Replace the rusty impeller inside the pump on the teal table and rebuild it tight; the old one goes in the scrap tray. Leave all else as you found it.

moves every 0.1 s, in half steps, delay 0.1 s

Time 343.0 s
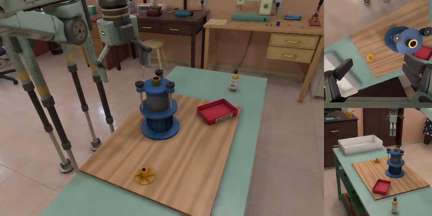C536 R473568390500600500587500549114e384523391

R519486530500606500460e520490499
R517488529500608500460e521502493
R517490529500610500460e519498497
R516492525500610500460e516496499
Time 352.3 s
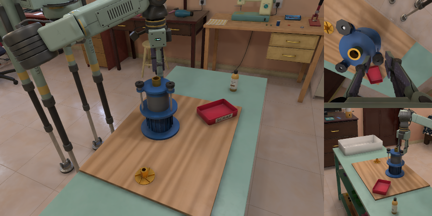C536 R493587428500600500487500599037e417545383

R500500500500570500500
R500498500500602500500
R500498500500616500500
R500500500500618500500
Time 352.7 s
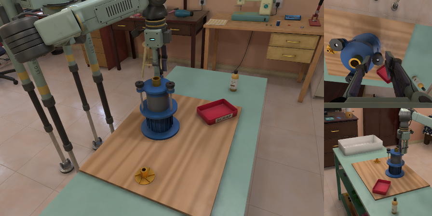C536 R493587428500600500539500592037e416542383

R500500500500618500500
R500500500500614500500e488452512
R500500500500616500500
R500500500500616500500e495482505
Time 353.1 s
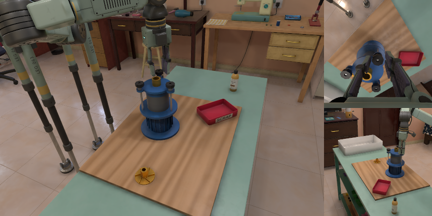C536 R493587428500600500595500531037e414532386

R500500500500618500500e499492504
R502500500500614498500e500506498
R500498500500618498500e498498502
R500500500500616500500e500506498
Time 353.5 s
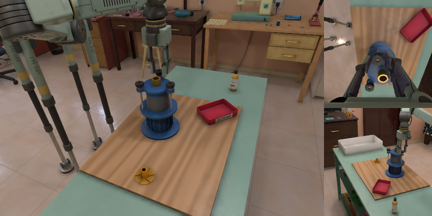C536 R494587428500600500581500441037e413529387

R500500500500616500500e500496502
R500500500500616500500e500504498
R498500500500616500500e498498500
R500500500500620500500e501508496
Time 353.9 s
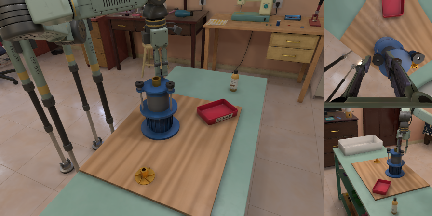C536 R493587428500600500509500400037e413530387

R500500500500616500500e500500500
R502500500500616500500e500496502
R500500500500618500500e498494502
R500500500500618500500e500500500
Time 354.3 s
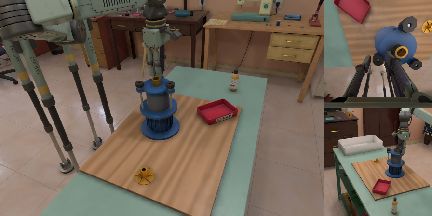C536 R494587428500600500432500427037e413529387

R500500500500618500500e500500500
R500500500500614500500e500502500
R500500500500618500500e500500500
R500500500500618500500
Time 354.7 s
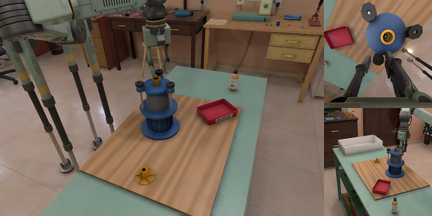C536 R493587428500600500400500503037e413529387

R500500500500616500500e497484506
R500500500500594500463e500502500
R500500500500546500500
R500500500
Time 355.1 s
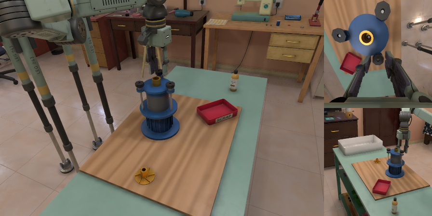C536 R493587428500600500420500560036e413528387

hold
R500500500500500500500
hold
hold
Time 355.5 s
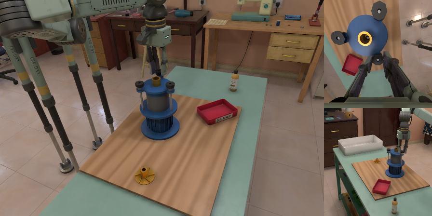C536 R493587428500600500421500561028e413528387

hold
hold
hold
hold
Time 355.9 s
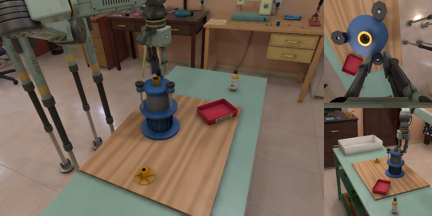C536 R493587428500600500421500561027e413528387

hold
R500500500500452500500
R500500500500406500500e511542486
R502500500500386500500
R502500500500382500500
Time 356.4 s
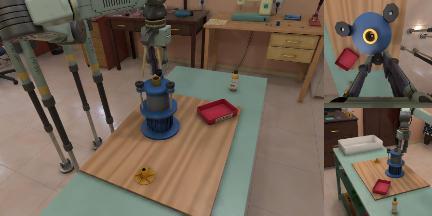C536 R493587428500600500403500523027e414534385

R502500500500384500500
R502500500500384500500
R502500498500382500500e503514496
R502500498500382500500
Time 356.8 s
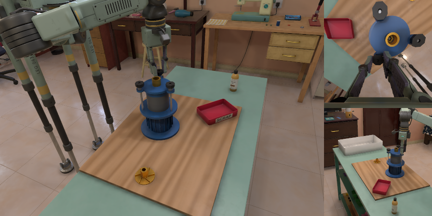C536 R493587428500600500418500442027e416540384

R502500500500384500500e500494502
R502500500500382500500e500492502
R502500500500382500500e500492502
R502500500500384500500e500498500
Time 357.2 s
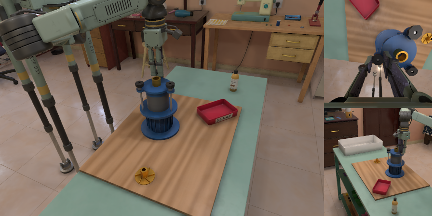C536 R493587428500600500479500402027e416540384

R502500500500382500500
R502500500500382500500e502494502
R502500500500384500500
R502500500500386500500e502494502
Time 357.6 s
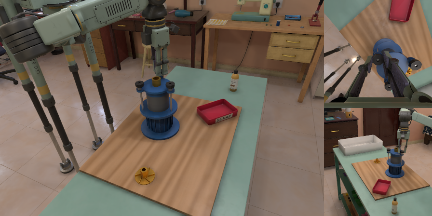C536 R493587428500600500568500426027e416541384

R502500500500384500500e502494502
R502500500500384500500
R502500500500382500500e500498500
R502500500500382500500
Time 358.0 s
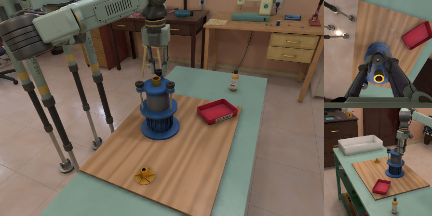C536 R493587428500600500600500500027e416541384

R502500500500382500500e500490502
R502500500500382500500e500492502
R502500500500384500500e500492502
R502500500500384500500e502494502
